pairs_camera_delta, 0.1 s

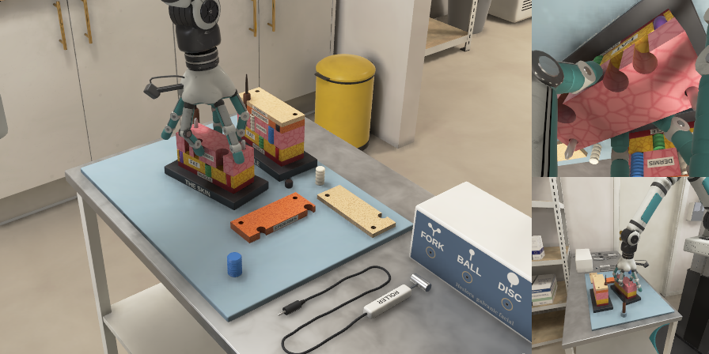R -97 -68 1384, 10 88 46, 66 -40 63, 56, tips 0 -38 146, 100 -33 140, 20 28 146, -21 28 146, -94 -30 143. Base. Camera 793, 0 -84 -54

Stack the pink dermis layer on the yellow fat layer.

position x=+0 y=+1 z=+0 grip=+1 thumb thumb_x=+0 thumb_y=-1 thumb_z=+0 index index_x=+0 index_y=+0 index_z=+0 middle middle_x=+1 middle_y=+0 middle_z=+0 ring ring_x=-1 ring_y=+0 ring_z=+0 little little_x=+0 little_y=+0 little_z=+0 | base forward=+0 left=+0 turn_left=+0.0
